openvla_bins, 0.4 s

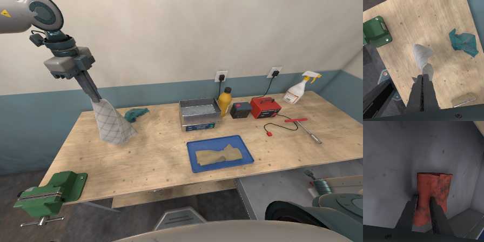R 829 416 709, 66 43 62, 74 -52 -43, 29. L -339 -90 483, 0 67 74, 11 -74 66, 3. Base. Head -8 48. Camera 1581, 0 -67 -75

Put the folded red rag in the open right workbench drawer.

124 122 121 129 128 128 64 128 128 128 128 128 128 0 128 128 128 128 128
